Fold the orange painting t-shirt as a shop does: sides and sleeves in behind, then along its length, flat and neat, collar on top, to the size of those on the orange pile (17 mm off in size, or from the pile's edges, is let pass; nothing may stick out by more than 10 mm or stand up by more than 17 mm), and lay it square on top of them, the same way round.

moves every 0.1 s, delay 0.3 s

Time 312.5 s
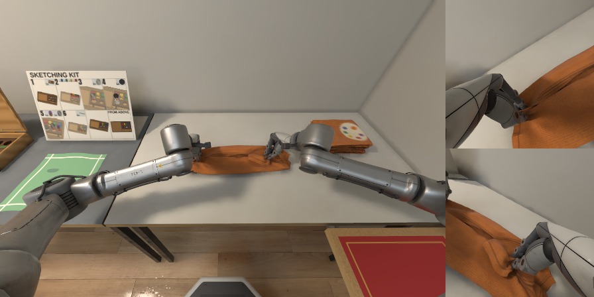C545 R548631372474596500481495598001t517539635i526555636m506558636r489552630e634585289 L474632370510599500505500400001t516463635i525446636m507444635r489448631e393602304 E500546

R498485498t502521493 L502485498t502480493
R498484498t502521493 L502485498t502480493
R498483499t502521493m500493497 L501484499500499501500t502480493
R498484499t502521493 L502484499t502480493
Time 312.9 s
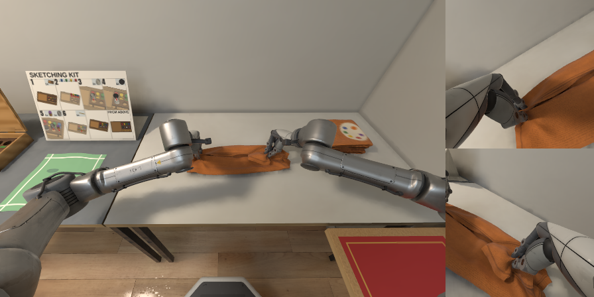C545 R547625371474596500481495598000t517540635i526555636m506558636r489552630e635582290 L475626369511599501505500400001t516462635i525446636m507444635r489448631e393600306 E500546

R498484498t503521493 L502484498500500500500t502480493
R498485498t503521493i496489496 L501485498t502480493
R498486498t503521493 L501486499t502480493
R498488499t503521493 L501488499t502480493
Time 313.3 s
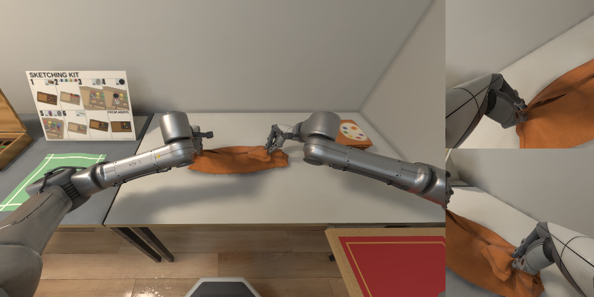C545 R546618371474596500481495598000t517540636i526555636m507558636r489552630e635578291 L476620369510599501506500400001t516462635i525446636m507444635r489448631e395597309 E500546

R498490499t503521493 L501491499t502480493
R499493499t503521493 L500494499t502480493
R499496499t503521493 L500496499t502480493e500495503
Rt502521493 L500497499t502480493
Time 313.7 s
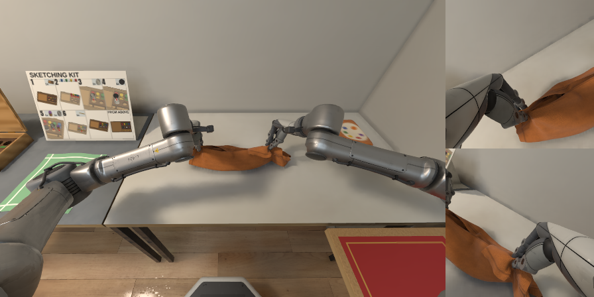C545 R546614371474596500481495598000t517540636i525555636m507557636r489552630e636576292 L477615369510599501506500400001t516462635i525446636m507444635r489448631e395595311 E500546

Rt502521493 Lt502480493
R500499499t502521493 Lt502480493
Rt502521493 Lt502480493
Rt502521492i498488495 Lt502480493
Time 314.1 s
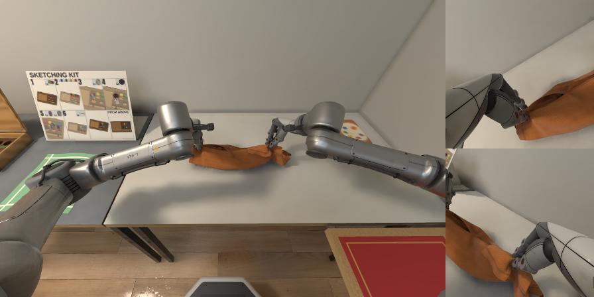C545 R546613371474596500481495598000t517540636i525555636m507558636r489552630e636575293 L477614369510600501506500400001t516462635i525446636m507444635r489448631e395594312 E500546

Rt502521492 Lt502480493
Rt502521492 Lt502480493
Rt502520493 Lt502480493
Rt502520493 Lt502480493
Rt502520493 Lt502480493
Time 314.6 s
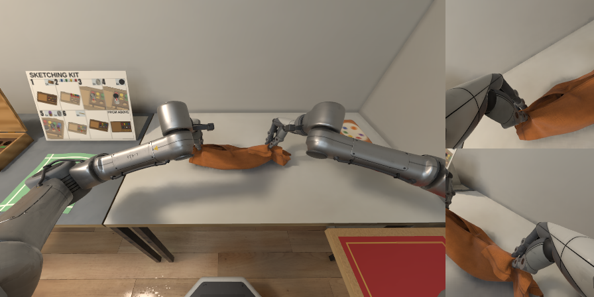C545 R546613371474596500481495598000t517541635i526555636m507558636r489552630e636575292 L477614369510600501506500400001t516462635i525446636m507444635r489448631e395594312 E500546

R499498499500501499500t502520493 Lt502480493
R498498499500501498500t502520493 L500499499t502480493
R496498500500500498500t502520493 L502498499t502480493
R495497500500499497500t502520493 L503498499t502480493
R494496500500500495500t502520493 L504497499t502480493
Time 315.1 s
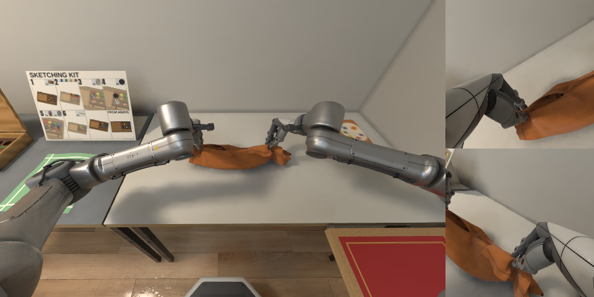C545 R546613371474597500482495598000t517541635i526555636m507558636r489552630e636575293 L477614369510600501506500400001t516462635i525446636m507444635r489448631e395594312 E500546

R493495499500500494500t502520493 L505496499t502480493
R492494500500500493500t502520493 L505495500t502480493
R490493500500500492500t502520493 L506493500t502480493
R490491501500500492500t502520493 L507492500t502480493
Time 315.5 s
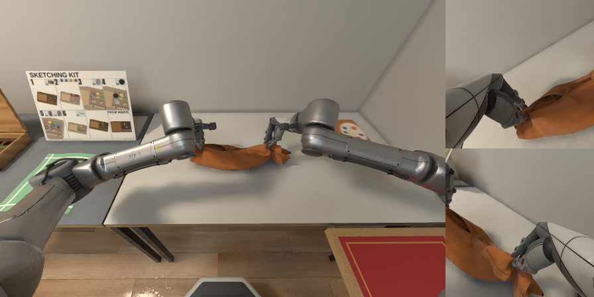C545 R544612371480598500481496598000t517541635i526555636m507558636r489552630e633574296 L479613369510599501506500400001t516462635i525446636m507444635r489448631e397594313 E500546

R491490501500500491500t502520493 L506491500t502480493
R492489501500499491500t502520493 L505490501t502480493
R492488502500499491500t502520493 L505489501t502480493
R493487502500500491500t502520493 L505488501t502480493
